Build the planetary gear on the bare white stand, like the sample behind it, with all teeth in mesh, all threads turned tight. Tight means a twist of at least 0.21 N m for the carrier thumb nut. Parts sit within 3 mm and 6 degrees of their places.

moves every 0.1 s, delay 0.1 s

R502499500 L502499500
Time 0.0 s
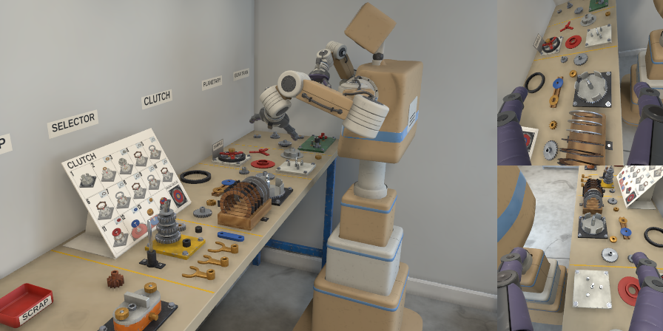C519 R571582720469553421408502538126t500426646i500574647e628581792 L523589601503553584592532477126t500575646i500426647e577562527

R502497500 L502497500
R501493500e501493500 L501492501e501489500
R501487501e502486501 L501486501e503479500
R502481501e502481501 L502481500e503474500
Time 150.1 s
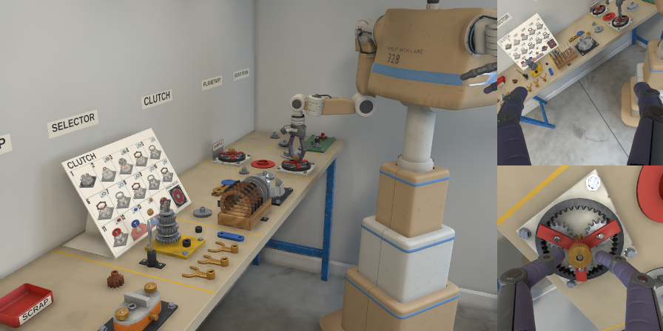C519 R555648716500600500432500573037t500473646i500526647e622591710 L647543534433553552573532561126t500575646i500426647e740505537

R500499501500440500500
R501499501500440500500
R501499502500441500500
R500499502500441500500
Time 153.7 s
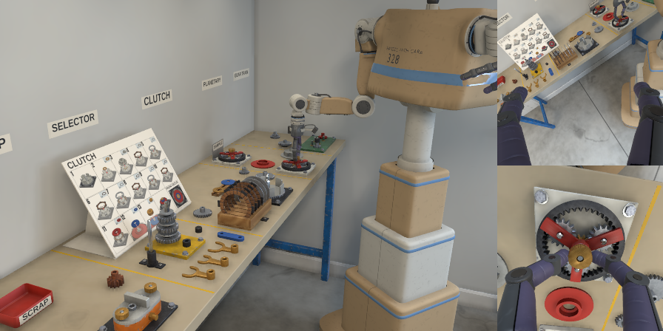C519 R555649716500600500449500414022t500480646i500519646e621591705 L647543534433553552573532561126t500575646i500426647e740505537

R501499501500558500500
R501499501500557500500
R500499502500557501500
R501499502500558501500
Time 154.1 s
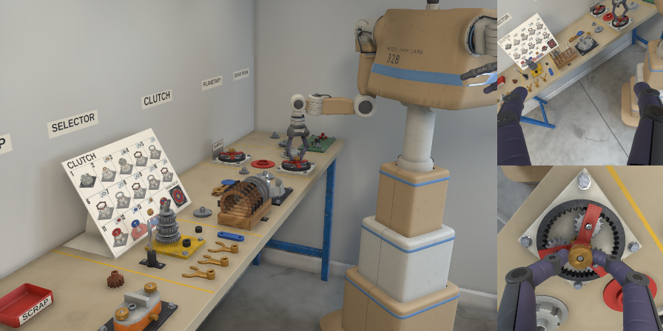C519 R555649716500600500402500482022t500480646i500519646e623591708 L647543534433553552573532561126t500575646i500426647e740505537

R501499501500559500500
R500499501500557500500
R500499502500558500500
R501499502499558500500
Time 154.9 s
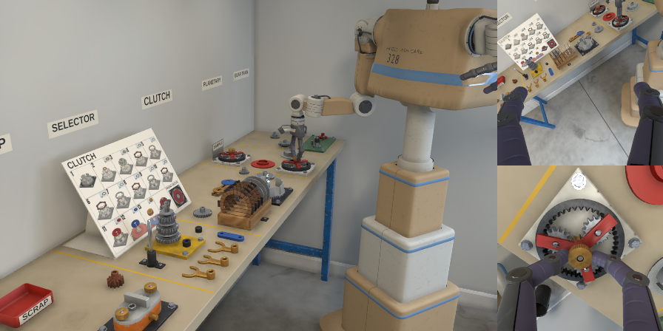C519 R555649716500600500479500598022t500480646i500519646e621591713 L647543534433553552573532561126t500575646i500426647e740505537

R501499501500526500500
R501499502500526500500
R500499502500526500500
R500499501500525500500
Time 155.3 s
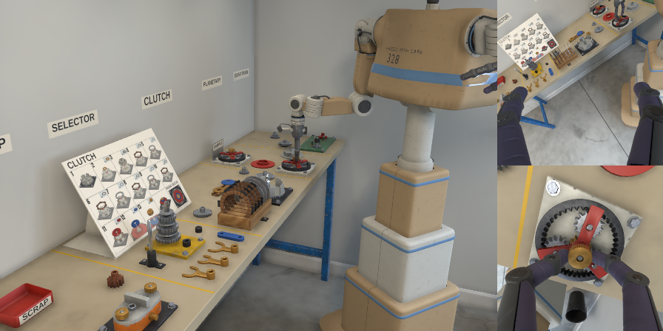C519 R555649716500600500518500598022t500480646i500519646e620591715 L647543534433553552573532561126t500575646i500426647e740505537

R501499501500525500500
R501499502500525500500
R501499502500525500500
R501499502500526500500
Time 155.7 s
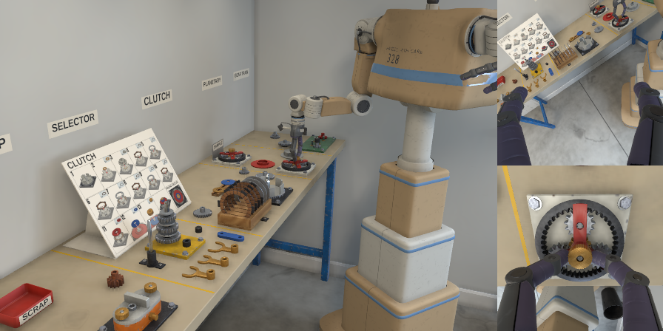C519 R555649716500600500552500585022t500480646i500519646e618590716 L647543534433553552573532561126t500575646i500426647e740505537

R501499502500526500500
R501499502500526500500
R501499502500525500500
R501499501500519500500
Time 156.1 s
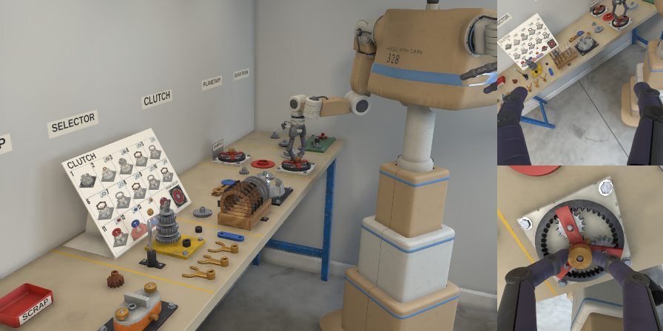C519 R555649716500600500580500560023t500480646i500519646e617590718 L647543534433553552573532561126t500575646i500426647e740505537

R501499501500499500500
hold
hold
hold
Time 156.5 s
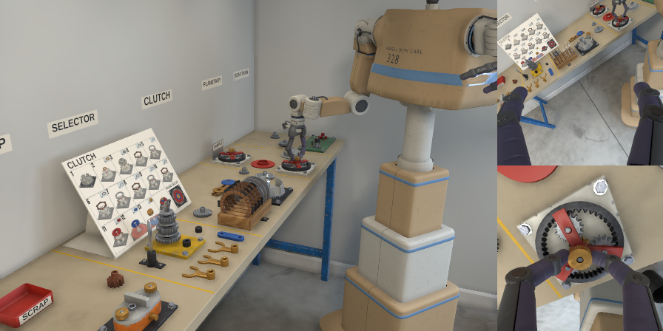C519 R555649716499600501580500560022t500480646i500519646e617590718 L647543534433553552573532561126t500575646i500426647e740505537

hold
R501499501500500500500
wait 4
R501499501500500500500
hold
hold
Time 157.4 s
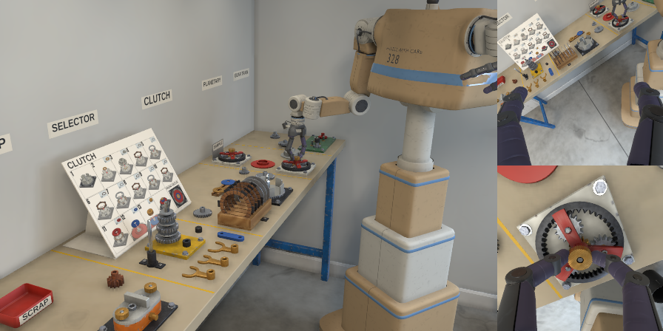C519 R555649716499600501580500560023t500480646i500520646e616590718 L647543534433553552573532561126t500575646i500426647e740505537

hold
Rt500515494i500478491
Rt500503499i500496499
Rt500498500i500502500
Rt500496500i500504500
Rt500493500i500507500
Rt500493500i500508500
Rt500495500i500505500
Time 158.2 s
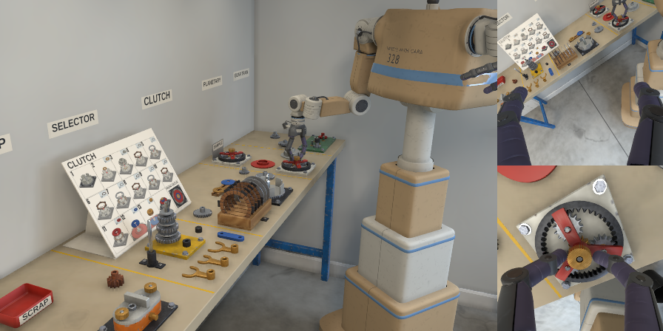C519 R555649716499600501580500560036t500473646i500526647e616590718 L647543534433553552573532561126t500575646i500426647e740505537

Rt500499500
R500497501
R500492501499499500500
R501484501
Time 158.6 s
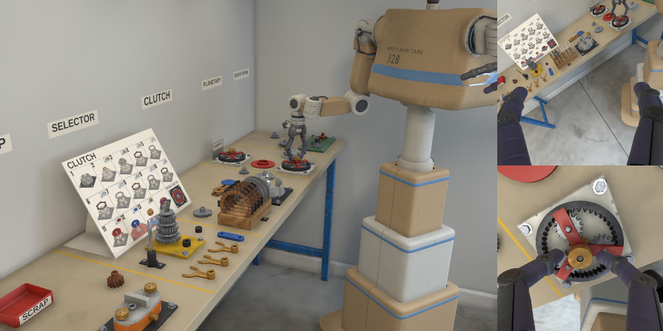C519 R555647716499600501580500560040t500472646i500528647e616590719 L647543534433553552573532561126t500575646i500426647e740505537

R501472501500499500500
R503463501502495501500t500495500i500505500
R509461500504487504500
R515467499507480507500
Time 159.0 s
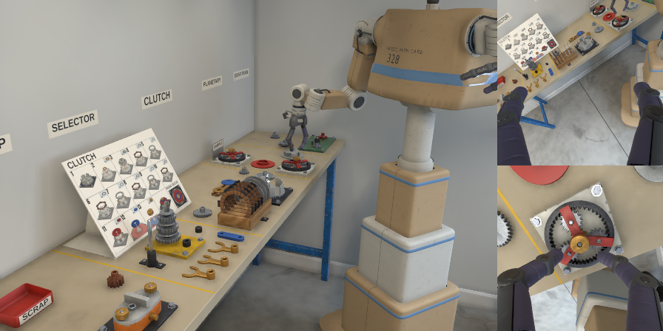C519 R556634716496600504574500567046t500468646i500531647e616586735 L647543534433553552573532561126t500575646i500426647e740505537

R520480499508474510500
R522492499508471512500
R522498498507470513500
R520500498505472513500
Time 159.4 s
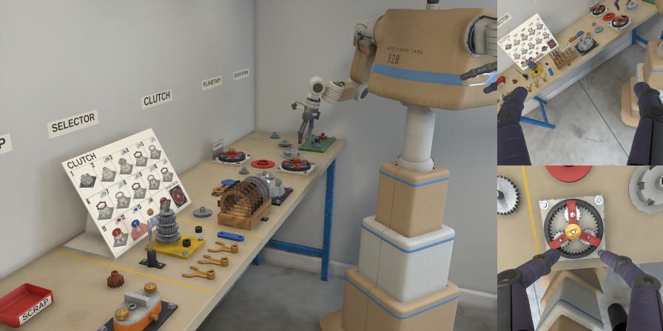C519 R564629715479597511546500589049t500467646i500533647e623580746 L647543534433553552573532561126t500575646i500426647e740505537

R518500498503476512500
R513499495501480511500e514478523
R508498493500486508500e471472532
R506499501501492504500e447468534
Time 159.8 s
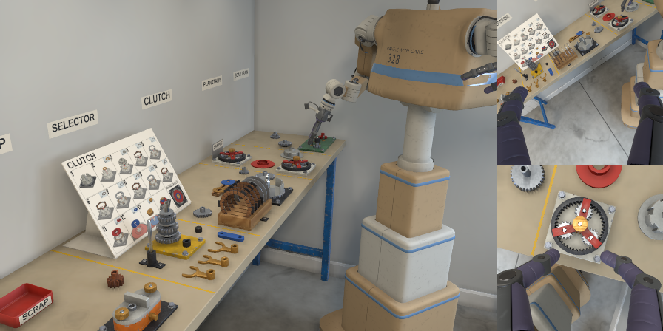C519 R570628712459591504512501599049t500467646i500533647e628568761 L647543534433553552573532561126t500575646i500426647e740505537

R503500507e463478519
Re487492506
hold
hold
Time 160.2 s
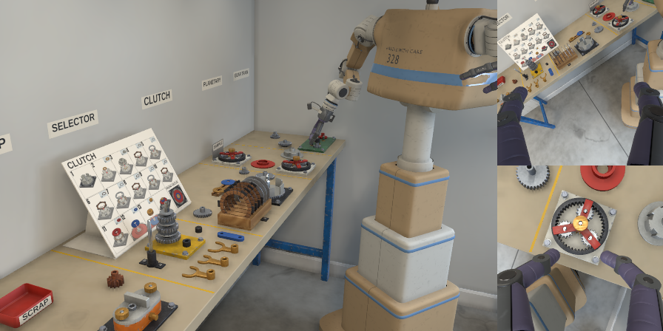C519 R571629714458591504510500599049t500467646i500533647e619562766 L647543534433553552573532561126t500575646i500426647e740505537

hold
hold
hold
hold
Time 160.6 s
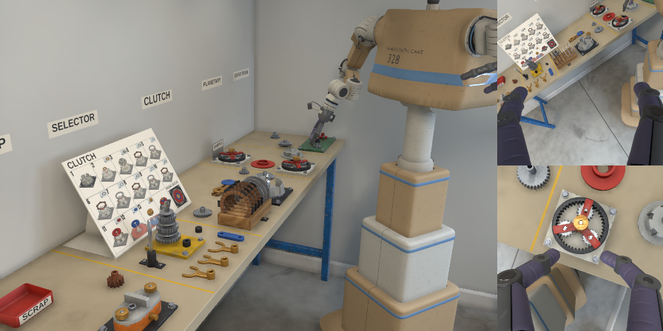C519 R571629714458591504510500599049t500467646i500533647e619562766 L647543534433553552573532561126t500575646i500426647e740505537

hold
hold
hold
hold
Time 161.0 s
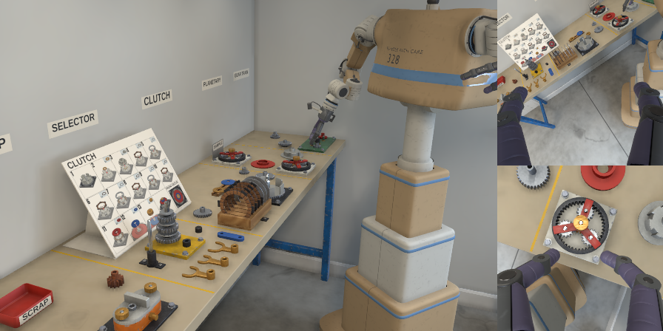C519 R571629714458591504510500599049t500467646i500533647e619562766 L647543534433553552573532561126t500575646i500426647e740505537

hold
hold
hold
hold
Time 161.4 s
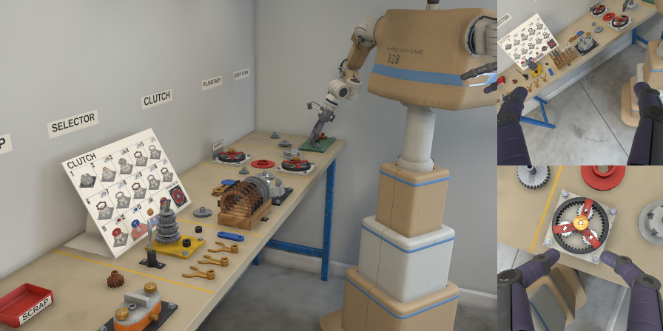C519 R571629714458591504510500599049t500467646i500533647e619562766 L647543534433553552573532561126t500575646i500426647e740505537

done
